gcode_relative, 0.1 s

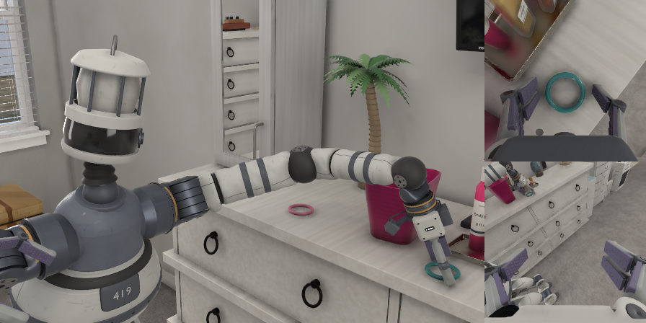R 326 -248 202, 46 68 -57, 74 -65 -18, 120. L 525 526 18, 29 29 -91, 60 -80 -7, 93. Camera 941 -457 564, -69 65 -30, 69 73 -1

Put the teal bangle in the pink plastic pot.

T2 G91 G1 X0.5 Y0.0 Z0.1 A0.0 B0.0 C0.0 S84.0
